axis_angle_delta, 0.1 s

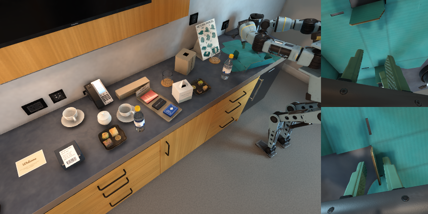R 617 -24 52, -16 10 -98, 17 98 7, 30. L 645 154 117, -7 -33 -94, 83 -54 13, 40. Base. Camera -323 1529 1082, 56 -32 -76, -49 -87 0

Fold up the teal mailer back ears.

right position: 0.0 0.1 0.0; rotation: -0.66 -0.75 -0.08 0.3; gripper: 0.0
left position: -0.7 1.5 1.6; rotation: 0.27 0.37 0.89 25.3
